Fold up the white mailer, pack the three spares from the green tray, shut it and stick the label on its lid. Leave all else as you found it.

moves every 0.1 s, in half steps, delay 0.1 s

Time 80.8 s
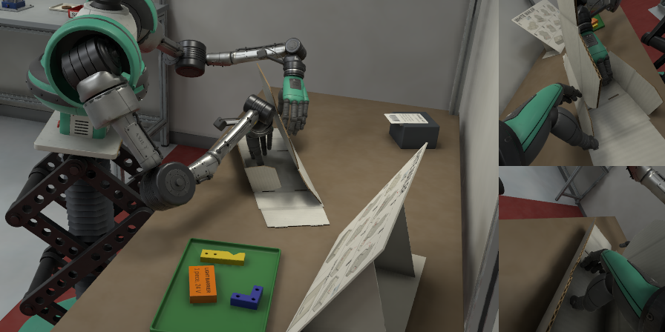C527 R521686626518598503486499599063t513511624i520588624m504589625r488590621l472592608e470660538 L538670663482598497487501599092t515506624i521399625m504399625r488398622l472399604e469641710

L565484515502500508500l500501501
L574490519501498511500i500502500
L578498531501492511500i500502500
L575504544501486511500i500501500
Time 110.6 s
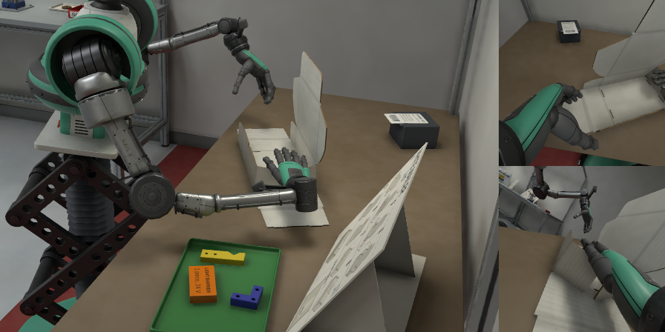C527 R533688590485580558502442581030t557604574i527643597m505653602r482645598l459625582e462662531 L515656680486579440405473487090t515506624i521401625m504401625r488400621l472400605e422642727

Rl499502495
Rl499502495
Rl499502495
Rt501497504l499501495
Rl499501496
Rt501497504l499500497 L502502499
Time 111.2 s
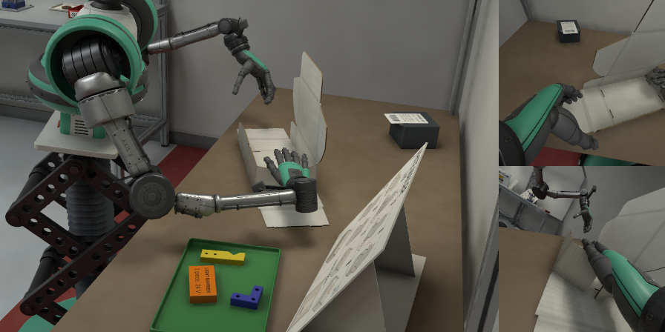C527 R533688590484580558503442581029t555604573i527643597m505653602r482645598l459629576e462662531 L515656680485579440405473487090t515506624i521401625m504401625r488400621l472400605e422642727

Rt500497505l500496504
Rl501495506 L502504499
Rl501497504
Rl501499503
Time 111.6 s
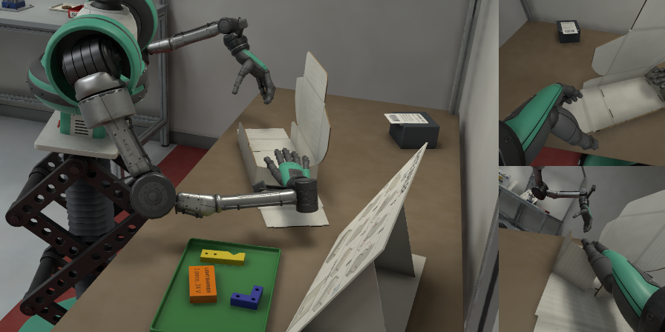C527 R533688590483580557504442582029t556604574i527643597m505653602r482645598l459625579e463662531 L515655680486579440405473487090t515506624i521401625m504401625r488400621l472400605e422642727

Li499499500m500505500r500501501
Rl500499503 Lt500502500i497497500m500522495r499516500l501506502
Rl500498503 Lt500505499i495495499m501546477r500546485l503531504
Rl500498503 Lt500505499i495495499m502547461r502556460l507556485
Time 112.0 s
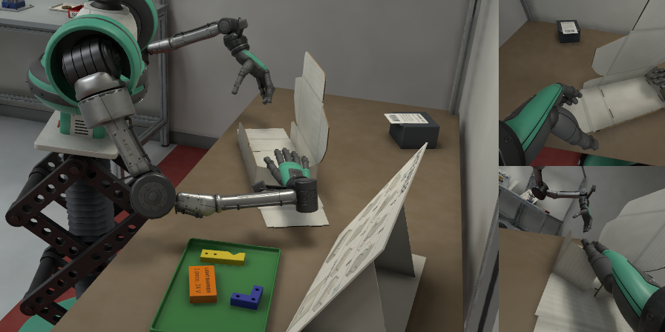C527 R533688590483580558504442582029t556604574i527643597m505653602r482645598l460625581e463662531 L515656680485579440405473487086t515507624i519398625m504415622r487410622l473405607e422642727

Rl500498503 Lm502531456r503539451l506553458
Rt499497505l500499503 Lt500502499r502516463l504527454
Rl500499503 Lr501503484l500504472
Rl500498503 Lr500501496l499497491
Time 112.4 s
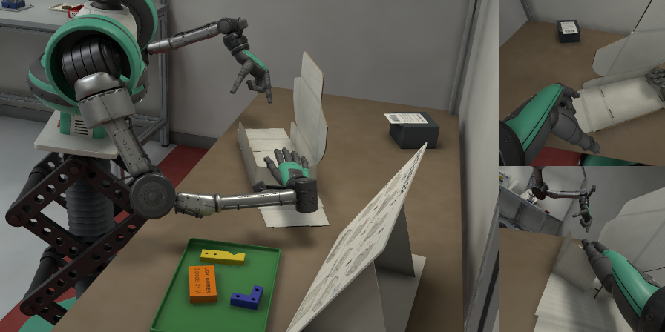C527 R533688590484580558503442581030t555604575i527643597m505653602r482645598l460625583e463662531 L515656680486579440405473487070t515511623i515396624m506456576r490460571l479462566e422642727

Rt499498504 Lt500501500r500499496l501500496
R498532501l499497503 Ll501500497
hold
Rt501497503 Lr500500499
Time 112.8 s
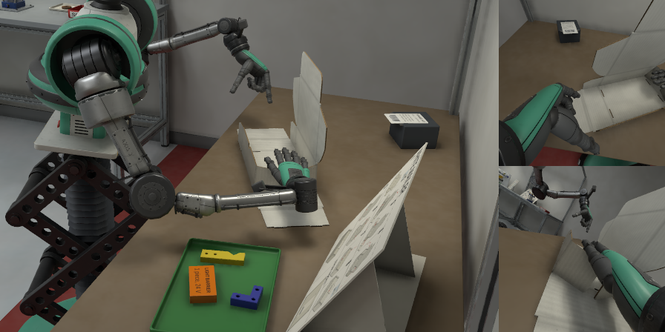C527 R533688590484580558503442581029t554604575i527643597m505653602r482645598l460623585e462662531 L515656680486579440405473487071t515513623i515396624m506457575r490460567l479461560e422642727

L503504496498500501500t500497501i499503501
L497508488496500500500t500491502i499509501
Rt501498503 L487514473491498500500t500489501i500511501
R496532502t503497503 L471524450486496498500i500504500
L459534433480494496500i500503500
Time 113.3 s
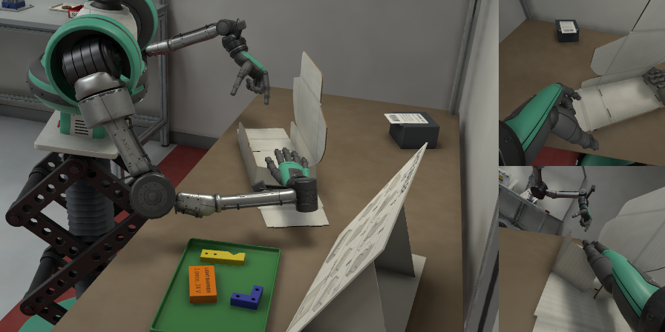C527 R533688590484580557503442582029t553604575i527643597m505653602r482645598l460623585e463662531 L514656677486577438405473488059t515505625i515405626m506457575r490460566l479461560e420644725

Rt502497503 L460552437479494494500t500499500i500499500
L471570454484496494500t500491501i500509501m501500498r500500499l500500499
L486588476491498495500t500497500i500501499m501500500r500500499
Rt501498504 L498594492498500496500t500492500i500505500m500500499
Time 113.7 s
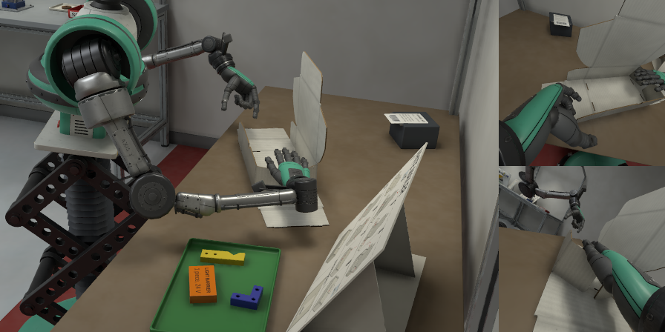C527 R533688590484580558503442582029t553604574i527643597m505653602r482645598l460623585e463662531 L506665666491569428404475488052t515499625i515408626m506456574r490460566l479461560e408651716

Rt500498504 L516574501502500495500t501484500i501514500m500500497r500500497l500500498
L535546503503500492500t500503500i500498500m500500501r500500501l500500501
Rt497499503l500499502 L556522506503500488500m500500501
Rt496499503 L573510504503500488500r500500502
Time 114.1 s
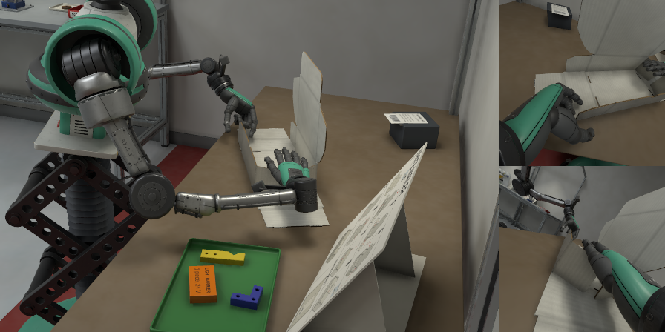C527 R533688590484580558503442581029t553604575i527643597m505653602r482645598l460623585e462662531 L508679665494569428403479488035t515487625i515419626m506457572r490460564l479461558e405654712

Rt496500503 L580504494502500486500
Rt496500503 L577504480502498486500
Rl500496504 L567504460503498488500
Rt499498502 L554504442502498490500t501498500
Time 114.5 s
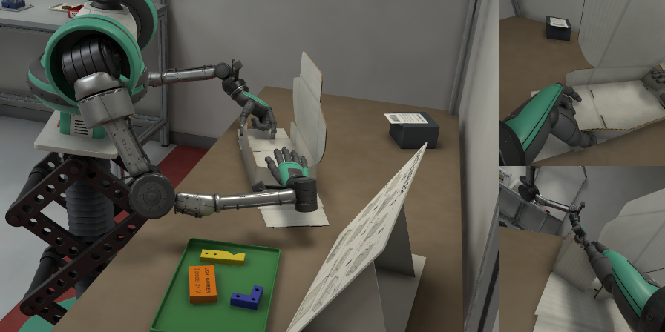C527 R533688590485580558502442581028t552605575i527643597m505653602r482645598l460624584e462662531 L523679664500570428401488488053t514500624i515409626m506457574r490460566l479461560e416658711

L536504429t501497500
Rt500498503l499500500 L522504427501500497500t502497500
Rt498499503 L511506432t506495501
Rl499501499 L509506446t512495502
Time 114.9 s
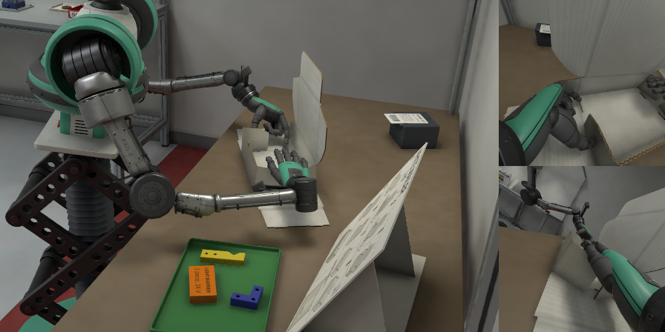C527 R533688590485580558503442581028t550605574i527643597m505653602r482645598l460621587e463662531 L530679653503571429401493488054t505502623i515409626m506457574r490460566l479461560e424662706

Rt498499503 L507506468t512496501
Lt507498501
Lt505499500
hold
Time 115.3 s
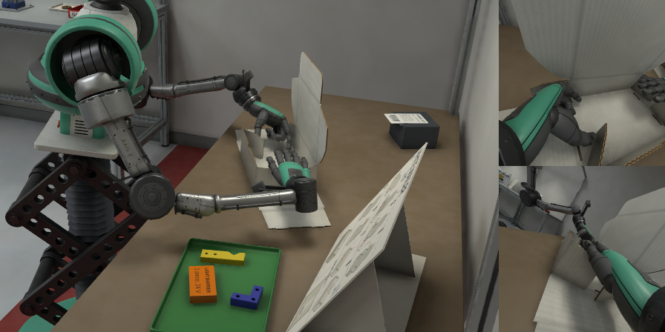C527 R533688590485580558503442581027t549606574i527643597m505653602r482645598l460623585e462662531 L531679645504571429401493488048t517496625i515409626m506457574r490460566l479461560e426664703

Lt501501500
L502504508t500502500
Rl500498502 L496504520500498500500t499503500
Rt500498504 L492504542500496500500t498503500
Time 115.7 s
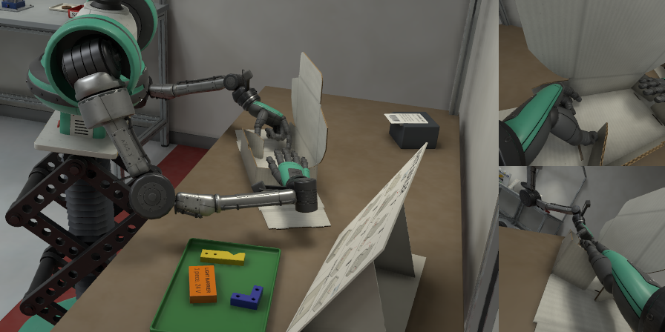C527 R533688590485580558503442581027t549606574i527643597m505653602r482645598l460623585e462662531 L531679647504570429401493488048t519495625i515409626m506457574r490460566l479461560e426664703

L488506562500496500500t497503500
Rt500498504l500499501 L492506584501496497500t497503499
Rt501497504 L497506599501498493500
L509504600505500493500t499500500
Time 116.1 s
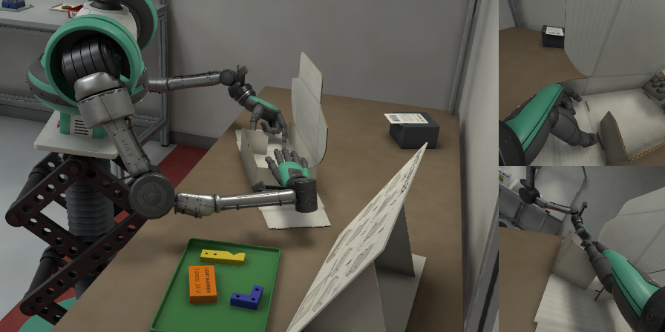C527 R533688590484580558503442581028t552605574i527643597m505653602r482645598l460622586e462662531 L529679660507571430401495485051t516499624i515409626m506457574r490460566l479461560e420661708

Rt501497503 L524504586511500495500
Rt502496504l501499501 L550502560517500498500
Rt501497504 L573502536526500503500
Rt501498504 L579502506524500504500
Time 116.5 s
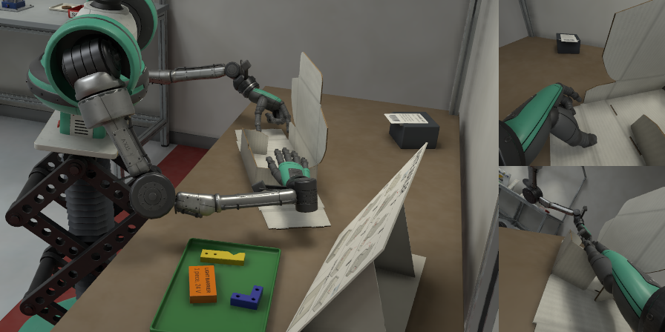C527 R533688590484580558503442582028t550605574i527643597m505653602r482645598l461622586e463662531 L534679675509576435401500485051t515499625i515409626m506457574r490460566l479461560e421656713

Rt500498503l499500501 L568502480515500504500
L535504463
Rt501497503 L499502461
Rt501498503l499499501 L463504465
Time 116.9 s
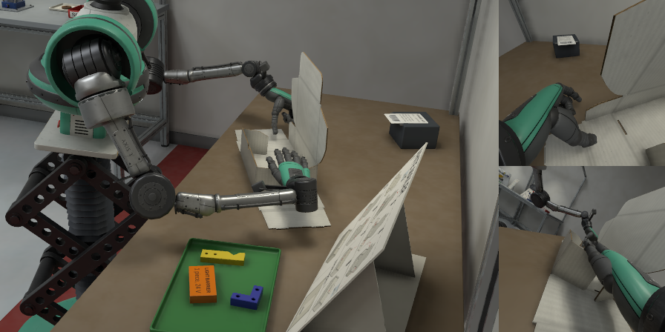C527 R533688590485580558503442581028t550605574i527643597m505653602r482645598l461624584e462662531 L545679672508582443401499485051t515498625i515409626m506457574r490460566l479461560e435656713

Rt500498503l499498502 L439504470
Rt499499503 L432504471494500501500
R496530502l499499501 L435506463486500503500
L450508449478500504500
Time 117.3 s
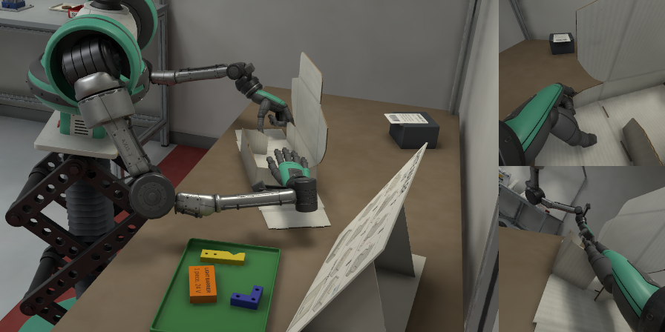C527 R533688590485580558503442582028t549606574i527643597m505653602r482645598l460623585e462662531 L533679666508580441401499485051t515498625i515408625m506457574r490460566l479461560e426657713

Rl500499501 L464508435472500507500
Rt500498503 L482506426478500506500
L497506421i501502500
L509506431
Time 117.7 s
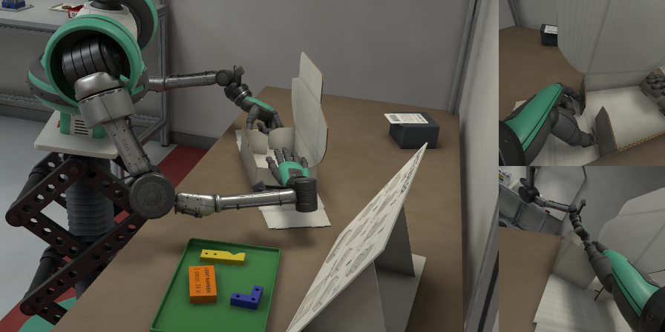C527 R533688590484580558503442582028t550605575i527643597m505653602r482645598l460623585e462662531 L526679653507571430401494484052t515498625i513407625m506457574r490460566l479461560e419660709

Rt500499502 L509506445498502501500
L507504465t501497500i501505501l500500499
Lt501493500i501508501m500500497r500500497l500500497
R497530504t500498503 Lt501495500i500505501
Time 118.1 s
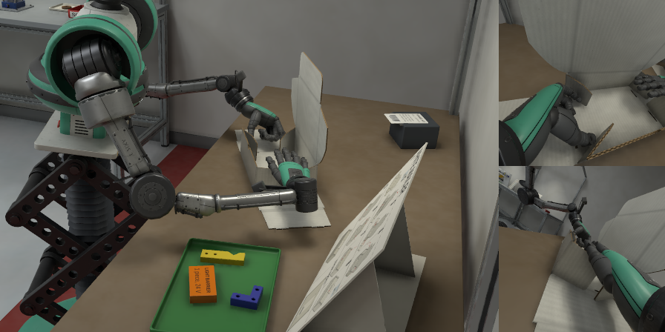C527 R533688590484580558503442582028t551606574i527643597m505653602r482645598l460623585e462662531 L527679644506570429401493485047t514496625i515411626m506457574r490460566l479461559e422663704

Rt501498503l499498502 Lt501499500i501500500m500500497r500500497
Lt501503500i500496500m500500497r500499498l501499498
Rt502497503 Lt501504500m500500498
Li500496500m500500499
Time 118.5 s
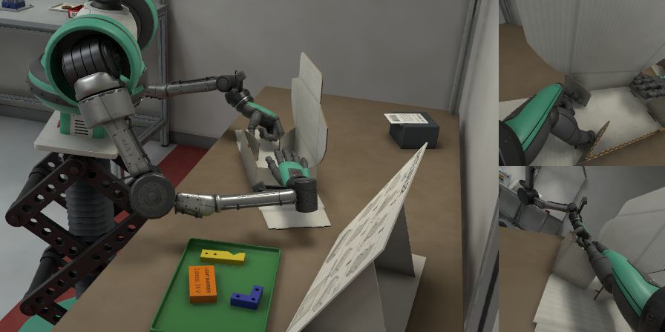C527 R533688590484580558503442581028t551606574i527643597m505653602r482645598l460622586e463662531 L527679644506570429401493485042t515492625i515414626m506456570r490459562l479460556e422664704

Lt500504500m500500501r500500501l500501501
Rt500498503l500500501 Lm500500502
Ll500501502
Rt499499503l500499501 Lt500503500i500497500m500500502r500500501
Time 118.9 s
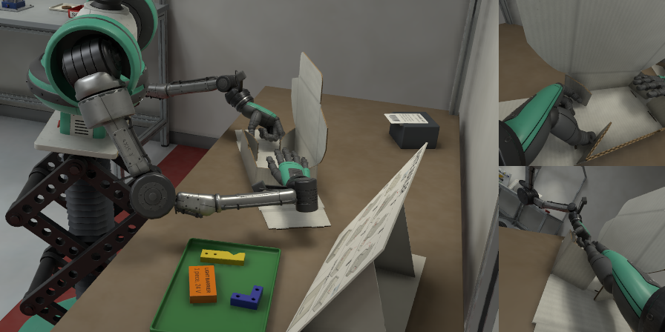C527 R533688590484580558503442581028t550605574i527643597m505653602r482645598l460623585e463662531 L527679644506570429401493485045t515494625i515412626m506456571r490459563l479461557e422664704

Rt499499503l499499501
Rt499499503l499498502 L504504503i500498499r500500501
Rl499499500 L500504513m500500501
Rt499499502 L498504528t500499500i500502500
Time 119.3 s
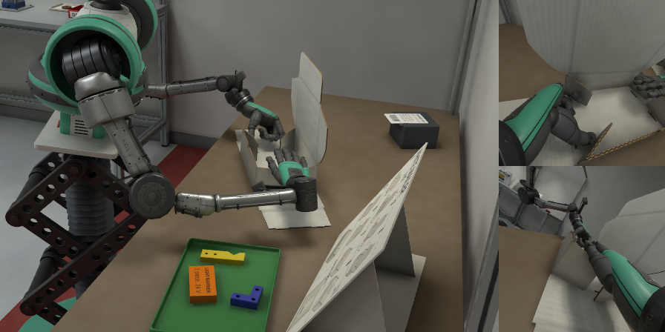C527 R533688590485580558502442581028t549606574i527643597m505653602r482645598l460623586e462662531 L527679644506570429401493485047t515495625i515411626m506456572r490459564l479461558e422664704

L498504541t500498500i500502500m500500498r500500498l500500499
Rt500499502l499500499 L497506548t500499500i500501500m500500497l500499498e485488519
L499506547501498502500t500503499i500497499m500500501r500500501l500500501e484488517
Rl499500498 L500504545503498501500t500505500i500495500m500500504
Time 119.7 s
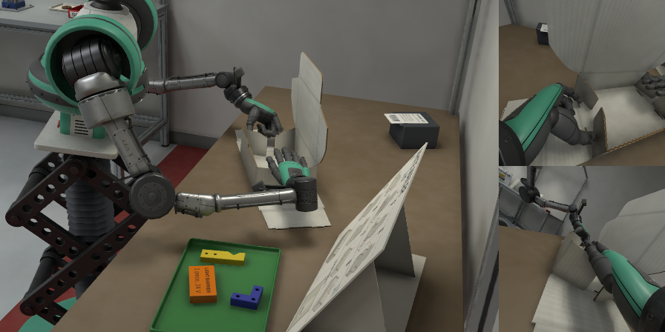C527 R533688590485580558502442581028t550606574i527643597m505653602r482645598l460622586e463662531 L525679653506570429401493485044t515494625i515413626m506456570r490459563l478460557e419661707

Rt501498502l499500498 L500498547508500498500
Rt501498502l499501497 L498494550514502497500t500502500r500500502l500500501
Rl499501496 L495486558523502498500
Rt500499502l499502496 L493484559528500498500
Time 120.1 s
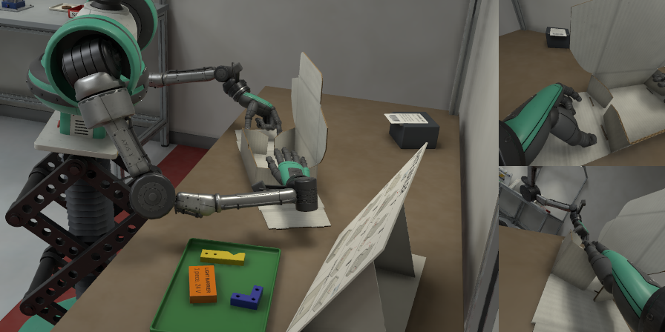C527 R533688590485580557502442582028t550605574i527643597m505653602r482645598l460623585e463662531 L524678662507575434401496485051t515498625i515408626m506456575r490460565l478461559e417658711

Rl499502495 L494486547523500498500
Rl499499499 L497494530515500499500
Rl499499500 L501500515
L503504505503500501500
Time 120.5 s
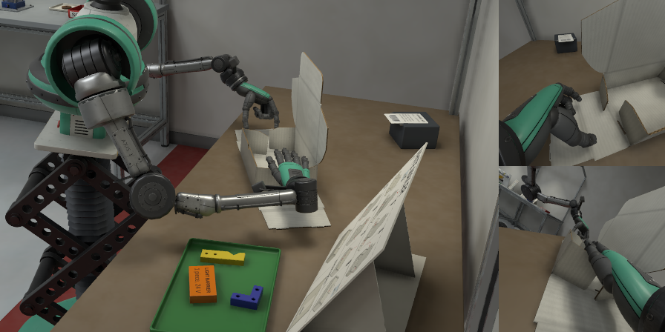C527 R533688590484580558503442581027t550606573i527643597m505653602r482645598l459624581e463662531 L523675671508583445401500484051t515498625i515408626m506456575r490460566l478461559e415653716

R497530504l500500501 L504504500
Rt499498504
Rl500499502
Rl500499502 L504502505502510499500t501497498i500506494
Rt500497505l500499503 L503500512505522497500t501492492i500511486
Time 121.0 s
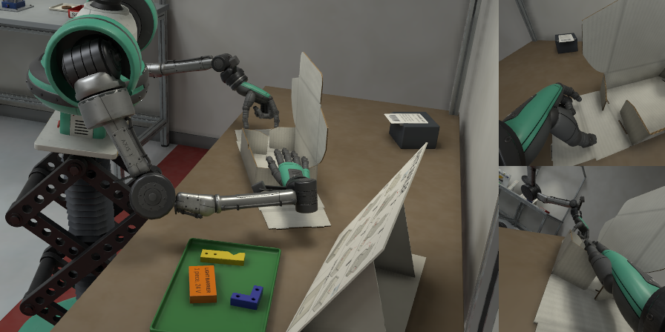C527 R533688590484580558503442581027t550606573i527643597m505653602r482645598l459624582e463662531 L523675671508584446401500484051t515498625i515408626m506456575r490460566l478461559e415653717

L504494522513540496500t501487483i501512483
Rl501498503 L506490530519558493500t501488491i500504499m500500499e541458542
L507486537521572492500t499501498i500498501e555456540
L505486538521578492500t499500496i500501496e562462532
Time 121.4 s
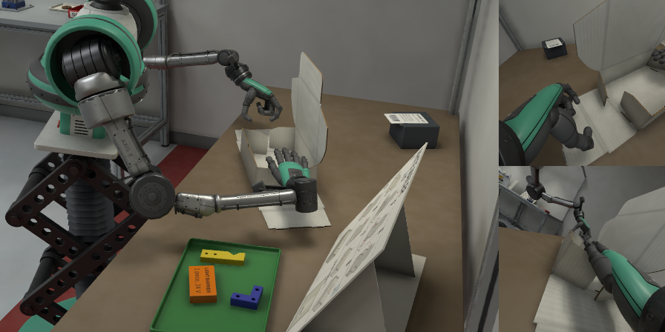C527 R533688590484580558503442581028t550606574i527643597m505653602r482645598l460624583e463662531 L523674675498588452401503510032t516485612i516421612m506456575r490460566l478461559e419647723

Rl500498502 L504486536522580491500t499496498i501508495m500500499r500500499e567468523
L501488535522578489500t499502499i499499499m500501500
Rl500498503 L502498530520578486500t500500499i500499500m500500501r499500500
Rl499499501 L500512522516576479500t500494499i501506497m500500499r500500499l501500499
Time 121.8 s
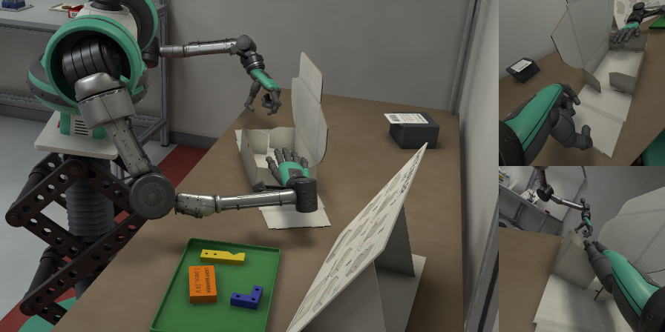C527 R533688590484580558503442581028t550606574i527643597m505653602r482645598l461622585e463662531 L522671683483594472420503560029t515484611i516424611m506457573r490460565l478461559e432641727

Rl499499502 L499530512512576470500t501499496i501501496m500499500r500500501l501500501
Rl499499501 L499544503507574465500t500496499i500503499m500500499r500500499l501500500
L499554498504562467500t500503498i499495499m500500501r500500501l500500501
Rt500498503 L499558498503548474500
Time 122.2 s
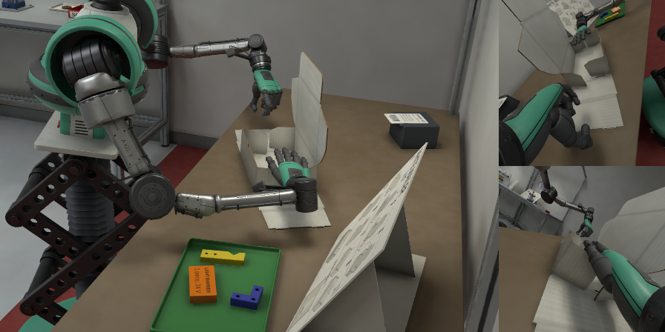C527 R533688590484580558503442581028t550605574i527643597m505653602r482645598l460623585e463662531 L522675687491599488462508592027t516482608i516424608m506456573r490460566l479461559e439641726

L500556500501528484500i500497499
L503548501
L503532501
L504516500
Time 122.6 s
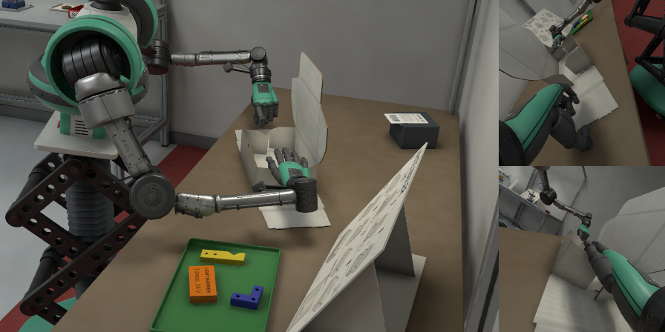C527 R533688590484580558503442581028t550605574i527643597m505653602r482645598l460622585e463662531 L522685687501599489485511598030t515484608i516421608m506456574r490460566l479461560e439645723

hold
hold
Rt500499503
L502504499
Rt500498503 L502508499
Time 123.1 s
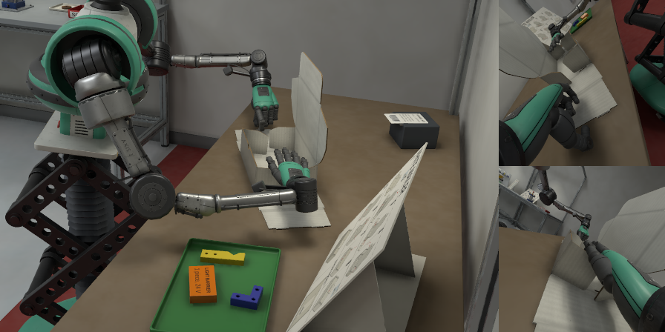C527 R533688590484580558503442581028t550606574i527643597m505653602r482645598l460622585e463662531 L522686687501599489485511598031t515484608i516421608m506456574r490460566l479461560e439645723

Rl500500501 L503510501
L504512500
Rt502497504 L504512500
Rt503497503l499499501 L504512498
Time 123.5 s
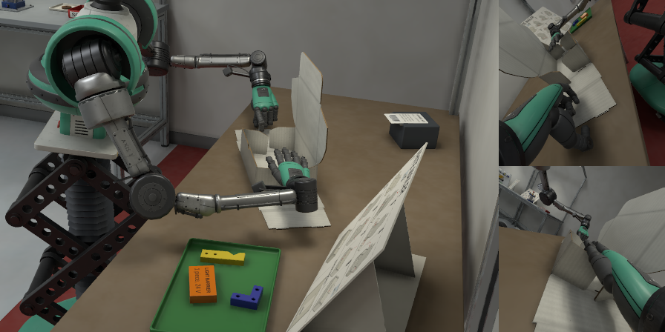C527 R533688590485580558502442581028t550606574i527643597m505653602r482645598l460624584e463662531 L522687687501599489485511598031t515484608i516421608m506456574r490460566l479461560e439645723

Rt503497503l499498502 L503512501
Rt501498503 L502512499
Rt500498503 L504504498
Lt501501500
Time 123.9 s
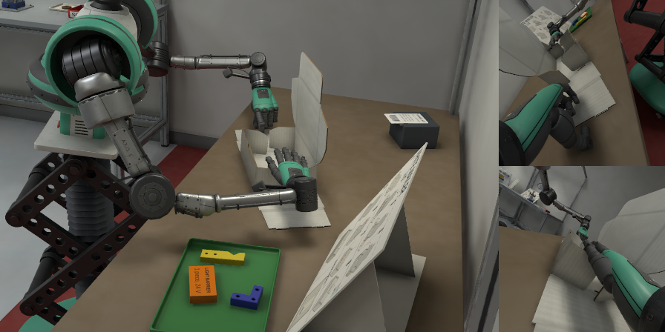C527 R533688590485580558502442581028t551605575i527643597m505653602r482645598l460623586e463662531 L522688687502599489485511598030t515484607i516421608m506456574r490460566l479461560e439646722

L504504500
Rt501499502 L503504501
Rt500499502l499500499
Rt500499502
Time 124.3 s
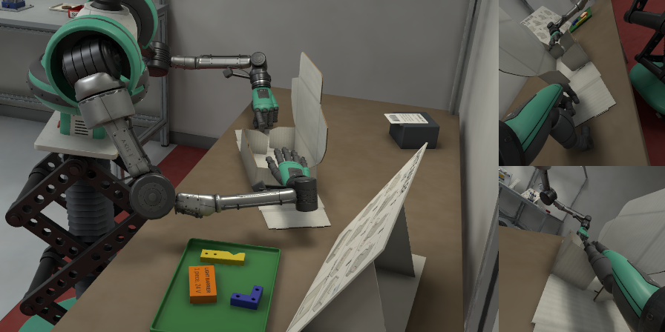C527 R533688590485580558502442581028t551605575i527643597m505653602r482645598l460622586e463662531 L522688687501599489485511598031t516485607i516421608m506456574r490460566l479461560e439646722

Rt501498502l499500499 L504504498
Rl499500499 L505504496
Rt503497502l499500498 L504504494
Rl499500498 L505504493
R496532502t503498502l499501497 L505504491
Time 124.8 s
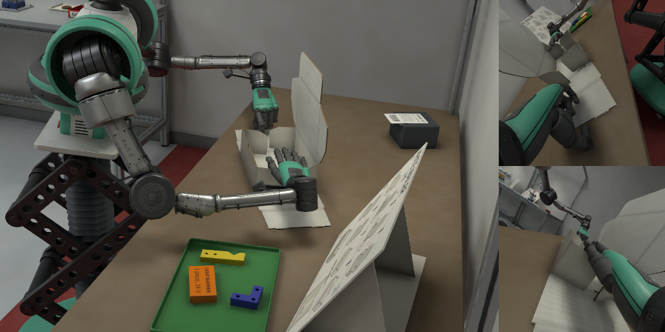C527 R533688590485580558502442581028t550605574i527643597m505653602r482645598l460622586e463662531 L522688686501599489485511598031t516485607i516421608m506456574r490460566l479461560e439646722

Rt502498502l499502496 L505504491
Rt502499502l499502495 L503504492
Rt500499502l498502495 L503504492
Rl498502494 L505504491
